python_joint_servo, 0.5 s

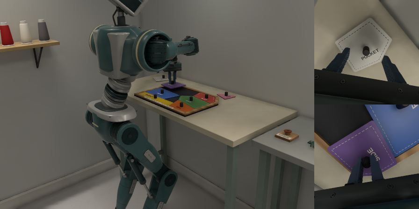R joints 85 -15 -101 57 -88 79 8, 452 144 52, 0 0 -100, -90 44 0, 17. L joints 89 44 -106 58 -82 76 -138, 574 384 55, 0 0 -100, 49 -87 0, 75. Torso joints 390. Base. Camera -720 -1245 575, 56 75 -35, 79 -61 -4
right.servo_j([1.489, -0.259, -1.767, 0.998, -1.540, 1.381, 0.142])
right.gripper.move(0.017)
left.servo_j([1.550, 0.771, -1.843, 1.013, -1.426, 1.318, -2.408])
left.gripper.move(0.075)
torso.move(0.390)
base.move(0.000, 0.000, 0.000)

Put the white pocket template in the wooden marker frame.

right.servo_j([1.476, -0.250, -1.778, 1.004, -1.548, 1.368, 0.144])
right.gripper.move(0.011)
left.servo_j([1.516, 0.754, -1.856, 0.985, -1.424, 1.279, -2.410])
left.gripper.move(0.036)
